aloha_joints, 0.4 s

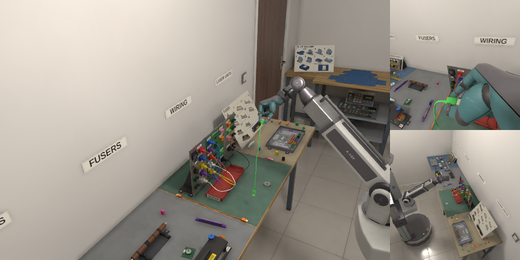R joints 27 126 110 45 -92 11, 601 -87 1313, 9 66 -74, 99 -13 0, 0, tips 17 34 122, 16 61 122, 7 33 72, -8 30 65, -17 31 58. Torso joints 601. Base. Camera 400 1198 1964, 35 -81 -47, -93 -36 -6
[0.474, 2.207, 0.110, 0.782, -1.609, 0.199, 0.00, 0.017, 0.034, 0.122, 0.016, 0.061, 0.122, 0.007, 0.033, 0.072, -0.008, 0.030, 0.065, -0.017, 0.031, 0.058, 0.601, 0.000, 0.000, 0.000]

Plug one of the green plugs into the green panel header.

[0.474, 2.207, 0.110, 0.782, -1.609, 0.199, 0.00, 0.017, 0.042, 0.120, 0.017, 0.055, 0.121, 0.007, 0.033, 0.072, -0.009, 0.030, 0.064, -0.016, 0.031, 0.059, 0.601, 0.000, 0.000, 0.000]
